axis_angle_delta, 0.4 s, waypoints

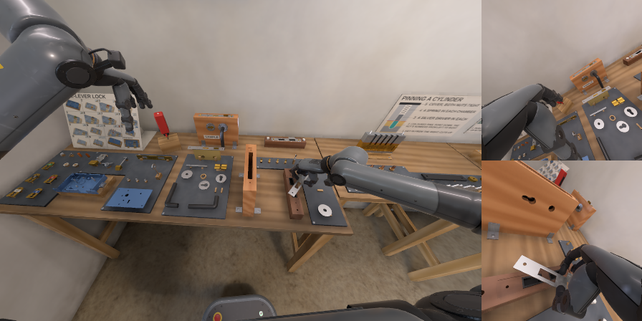R 527 -290 74, 1 2 -100, 81 58 2, 11, tips 17 27 108, 25 63 109, 6 45 63, -13 42 57. L 554 247 389, 0 0 -100, -100 0 0, 96, tips 17 13 122, 29 -106 123, 6 -107 125, -18 -107 121. Base. Camera 131 -6 613, 70 -5 -71, -7 -100 0

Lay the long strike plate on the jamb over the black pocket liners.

right position: -0.1 1.5 0.0; rotation: 0.00 0.00 1.00 17.5; gripper: 0.0; thumb: 0.0 0.3 -0.2; index: 0.0 -0.5 -0.2; middle: 0.0 0.0 0.0; ring: 0.0 -0.1 0.0
left position: 0.0 0.0 0.0
base: 0.0 0.0 0.1
